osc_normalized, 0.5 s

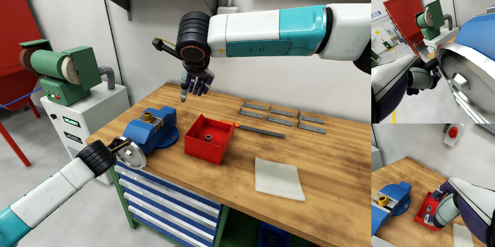R 602 -201 1186, 18 18 -97, 71 -71 0, 45, tips 15 17 122, 21 78 123, 4 78 123, -12 78 120, -27 80 107. L 637 83 947, 28 -19 -94, -85 -50 -16, 0, tips 36 -64 101, 19 -32 75, 6 -29 73, -8 -26 69, -19 -28 64. Camera 120 -26 1445, 76 -26 -59, -32 -95 0

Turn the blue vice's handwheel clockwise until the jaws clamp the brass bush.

[0.000, 0.000, 0.000, 0.000, 0.000, 0.000, 0.03, 0.000, 0.000, 0.000, 0.000, 0.000, 0.000, 0.000, 0.000, 0.000, 0.000, 0.000, 0.000, 0.000, 0.000, 0.000, -0.048, -0.048, 0.052, 0.000, 0.000, 0.000, 1.00, 0.000, 0.000, 0.000, -0.005, 0.009, -0.017, 0.000, 0.000, 0.000, 0.000, 0.000, 0.000, 0.000, 0.000, 0.000]
